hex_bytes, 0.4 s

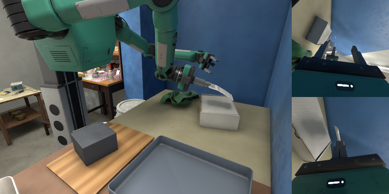R 268 217 677, 90 27 -33, 25 -96 -9, 0. L 414 200 993, 11 17 -98, 31 -94 -13, 70. Base. Camera 396, -1 37 93, 100 3 0

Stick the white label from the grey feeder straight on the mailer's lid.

9166798EC80E8227FBFFF8047FF8008008008005CA800800800
